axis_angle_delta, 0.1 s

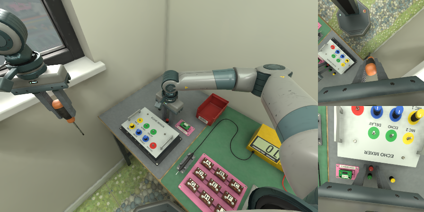R 549 -151 17, 0 0 -100, 82 57 0, 34. L 483 229 257, 0 0 -100, -1 100 0, 29. Base. Head -12 49. Camera 132 -16 630, 64 -14 -75, -21 -98 0

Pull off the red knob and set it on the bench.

right position: 0.0 0.0 3.0
left position: 0.0 0.0 0.0; gripper: 0.0
base: 0.0 0.0 0.0
head: 0.1 0.0
